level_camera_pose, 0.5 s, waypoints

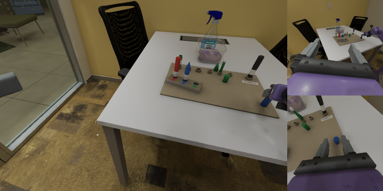R 477 324 382, 39 59 71, 88 0 -48, 43. L -227 101 189, 62 8 78, 76 20 -62, 94. Base. Camera 1125, 0 65 76, 100 0 0
R619581346539559571588500452043 L443525297562508578576520438094 B500500500

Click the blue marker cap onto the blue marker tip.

R623589352539559571587500451043
